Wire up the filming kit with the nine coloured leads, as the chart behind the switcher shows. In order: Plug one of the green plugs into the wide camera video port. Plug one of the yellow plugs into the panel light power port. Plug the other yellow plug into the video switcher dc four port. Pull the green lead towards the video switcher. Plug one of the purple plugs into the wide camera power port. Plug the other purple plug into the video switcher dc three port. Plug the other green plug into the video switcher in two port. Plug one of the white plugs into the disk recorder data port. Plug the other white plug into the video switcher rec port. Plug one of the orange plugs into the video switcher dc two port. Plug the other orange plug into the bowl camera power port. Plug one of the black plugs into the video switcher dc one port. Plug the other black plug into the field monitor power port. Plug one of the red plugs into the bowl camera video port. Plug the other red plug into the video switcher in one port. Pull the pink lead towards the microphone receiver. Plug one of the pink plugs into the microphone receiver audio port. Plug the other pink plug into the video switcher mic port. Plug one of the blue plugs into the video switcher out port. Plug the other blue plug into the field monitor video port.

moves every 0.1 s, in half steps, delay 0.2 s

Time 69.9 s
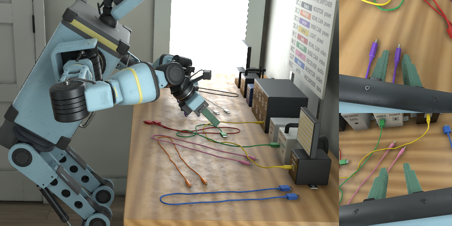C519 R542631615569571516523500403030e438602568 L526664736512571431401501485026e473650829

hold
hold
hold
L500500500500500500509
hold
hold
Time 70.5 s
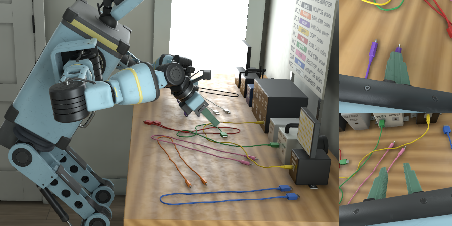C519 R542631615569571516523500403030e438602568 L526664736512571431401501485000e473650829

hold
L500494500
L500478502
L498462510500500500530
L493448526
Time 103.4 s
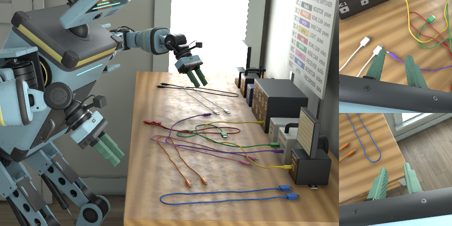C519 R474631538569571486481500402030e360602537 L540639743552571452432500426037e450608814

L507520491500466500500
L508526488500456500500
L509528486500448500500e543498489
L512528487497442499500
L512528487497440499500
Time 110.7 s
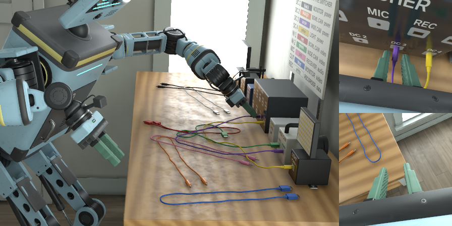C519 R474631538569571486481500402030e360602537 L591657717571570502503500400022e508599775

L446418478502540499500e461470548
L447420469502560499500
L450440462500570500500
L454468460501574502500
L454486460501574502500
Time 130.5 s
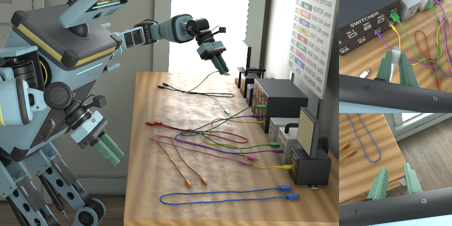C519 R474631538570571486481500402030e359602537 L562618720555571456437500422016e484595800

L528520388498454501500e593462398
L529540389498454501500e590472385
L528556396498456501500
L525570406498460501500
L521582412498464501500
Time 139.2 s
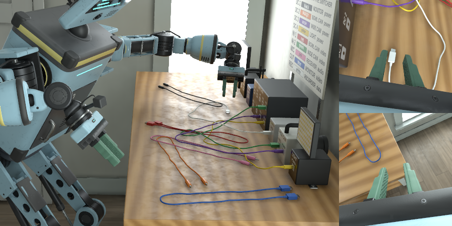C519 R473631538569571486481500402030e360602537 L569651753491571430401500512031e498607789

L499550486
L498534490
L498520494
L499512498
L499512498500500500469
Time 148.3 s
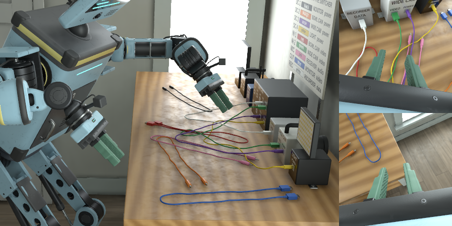C519 R473631538569571486481500402030e359602537 L555635654559571462446500416038e519603748

L440502386498536501500
L440500386500536500500
L439508389500536500500
L443518394500534500500e493512423
L449526404497532499500e490512426
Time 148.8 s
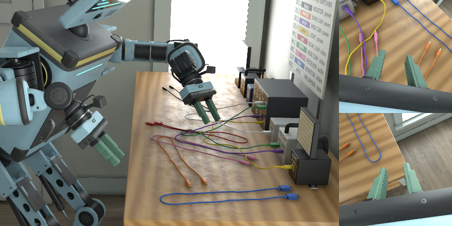C519 R474631538569571486481500402030e359602537 L542635625545571446423500436038e520604730

L457532420497526499500e489516440
L466538440498520501500
L477538459500514500500
L489532477
L494524490500502500500
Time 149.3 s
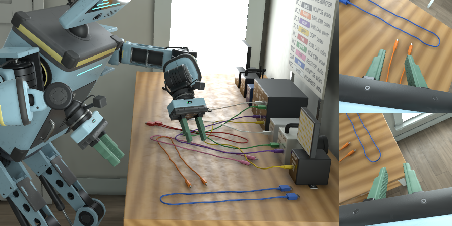C519 R473631538569571486481500402030e359602537 L530643601529571436409500458038e518608712

L497514497
hold
hold
L502500499500502500488
L505508491
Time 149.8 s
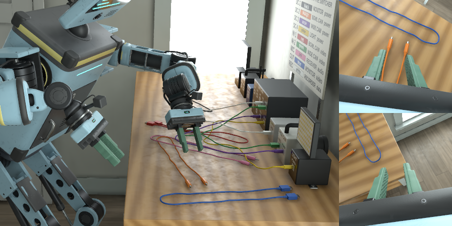C519 R474631538569571486481500402030e359602537 L528648598527571435408500461038e517611709

L513518484498502501500
L521532472498504501500
L526542464500506500500
L526548462500508500500
L525550464
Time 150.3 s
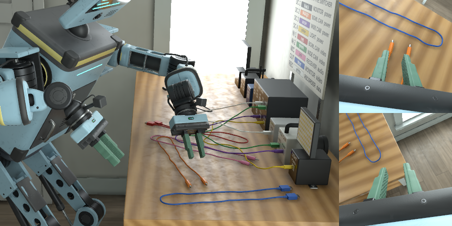C519 R473631538569571486481500402030e359602537 L532654593525571434406500465026e515614705

L518548474497504499500
L510540481
L504528490
L502518495
L501508497
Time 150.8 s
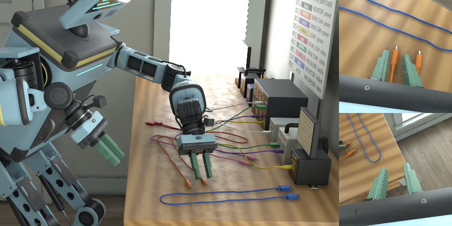C519 R474631538569571486481500402030e359602537 L536666586522570433405500468026e511621698

hold
hold
L502502499500500500474
hold
hold
hold
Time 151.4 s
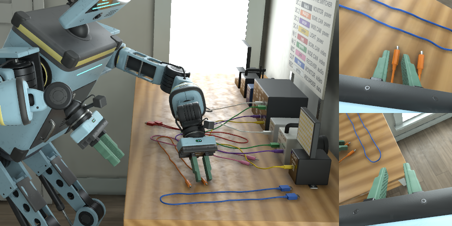C519 R473631538569571486481500402030e359602537 L537666586523570433405500468016e511621698

hold
L497502499
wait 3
L498486505
L496468510
L495442519e517464521
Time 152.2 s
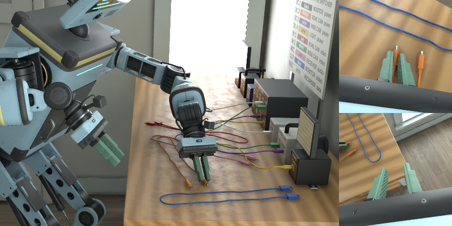C519 R473631538569571486481500402030e359602537 L537666586523570432405500468010e511621698

L495426530502498499500
L500406543502496499500
L506396553501492502500
L515390561501486502500
L520390565500484500500e517434554
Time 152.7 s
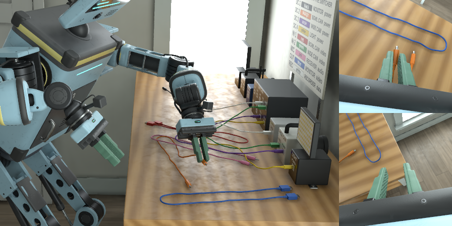C519 R473631538570571486481500402030e359602537 L535650592524570433406500467010e515612705

L523392568502482499500
L524396572502482499500
L527412584500478500500
L533430599500474500500
L536456613501470502500
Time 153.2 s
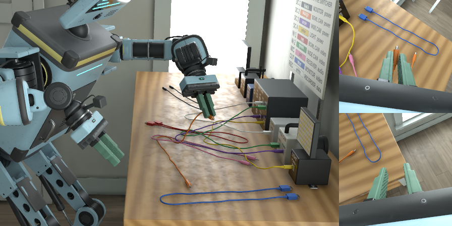C519 R473631538570571486481500402030e359602537 L540621610534570437412500453010e519596719

L540478622503468501500e498484591
L542494627502466499500e492490598
L540498628500466500500e486496596
L540500628500466500500e482504595
L540500628502466499500e477504589
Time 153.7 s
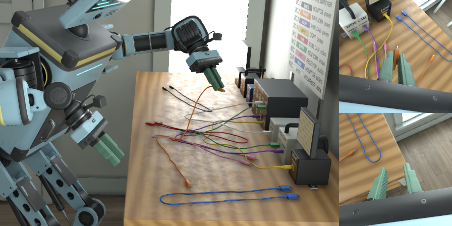C519 R474631538570571486481500402030e359602537 L549610641549570449428500430010e519590742

L538502629503466501500e472502586
L538502627501466502500e468502582
L538502629500466500500
L538504629502466499500
L538510629502468499500
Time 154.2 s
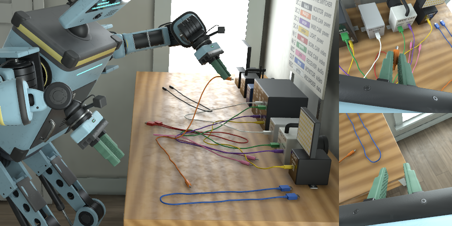C519 R473631538570571486481500402030e359602537 L559610679563570468456499410010e510591771

L537520625500468500500
L531548610500470500500
L527576595500474500500e462522550
L524598581500480500500
L521604575500482500500
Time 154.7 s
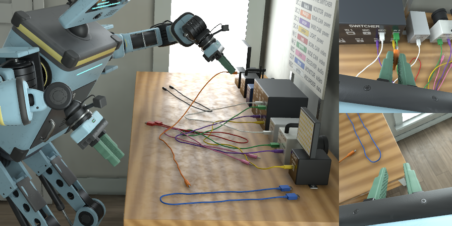C519 R473631538570571486481500402030e359602537 L567618712570570488483500401010e499597787

L521608569500482500500
L527606562500482500500
L537592545500488500500
L547576526500494500500
L550556512
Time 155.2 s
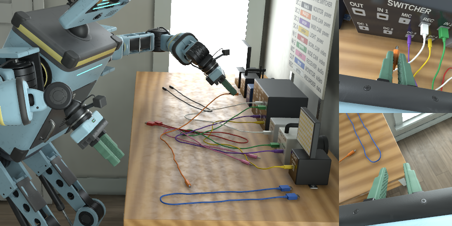C519 R473631538570571486481500402030e359602537 L573643730571570499499500400010e492604794

L546542503500498500500e522506479
L534528499
L521514498
L509506501
L504502499
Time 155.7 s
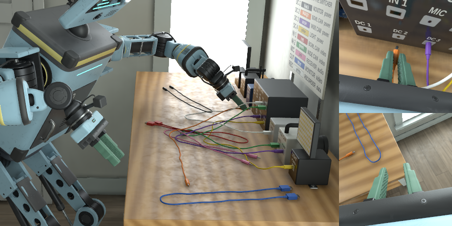C519 R474631538569571486481500402030e359602537 L584657734571570502503500400010e496607790

hold
L500500500
hold
hold
hold
L498500501
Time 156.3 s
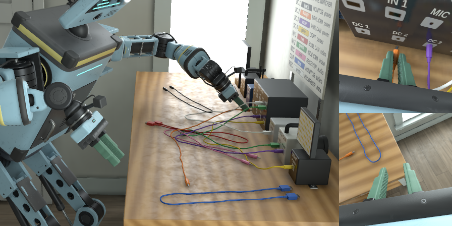C519 R473631538569571486481500402030e359602537 L585658734571570502502500400010e497608789

hold
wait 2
L508500499499498492500
L515500500498498484500
L517500500499498487500
L518500502
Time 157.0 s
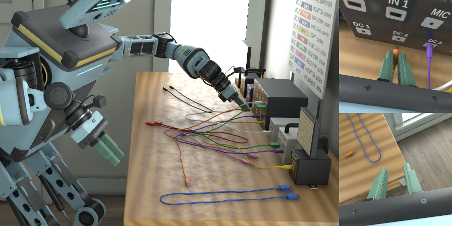C519 R473631538569571486481500402030e359602537 L586658734573569502503500400010e497608789

L520500501
L517500500
L511500500
hold
hold
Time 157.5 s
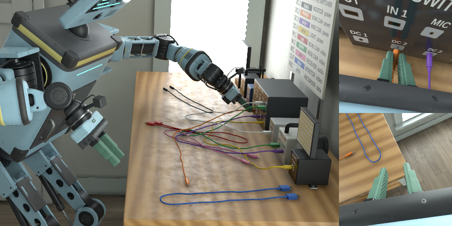C519 R473631538569571486481500402030e359602537 L590659734576565503504500400011e498609788

hold
L511498500
L515498500
L520500501
L522500502
L520500501
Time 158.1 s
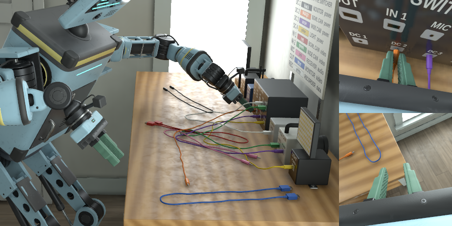C519 R473631538570571486481500402030e359602537 L591658734576565503504500400010e499609787

hold
L509500501500500496500
L503500501
L498498501
L496498500
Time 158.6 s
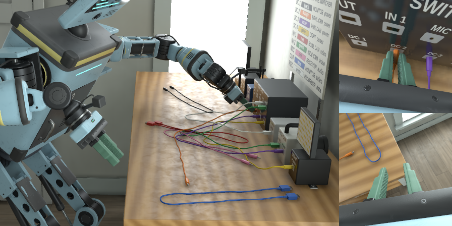C519 R473631538570571486481500402030e359602537 L592658734576565503504500400010e499609787

L496498500
hold
hold
L498498501
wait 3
L500500500
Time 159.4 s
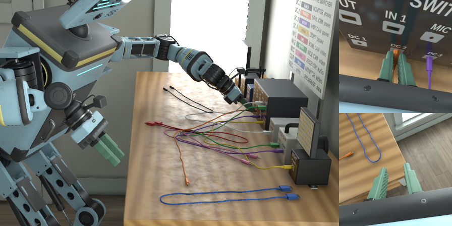C519 R474631538569571486481500402030e359602537 L592659734576564503504500400010e499610787

hold
hold
hold
L500500500500500500512
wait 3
L496498500
